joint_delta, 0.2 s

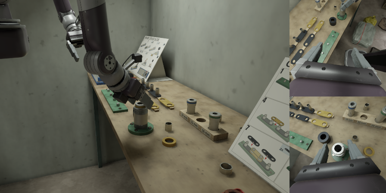R joints 42 20 85 70 124 44 5, 408 -330 103, 71 13 -69, 19 -98 0, 62. L joints -1 23 42 100 80 43 14, 403 32 219, 7 -68 -73, -99 1 -10, 94. Torso joints 887. Base. Camera -12 -846 347, 61 72 -32, 76 -65 0

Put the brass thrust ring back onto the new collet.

R503461490537487492517500 L500500500500500500499500 B500500500
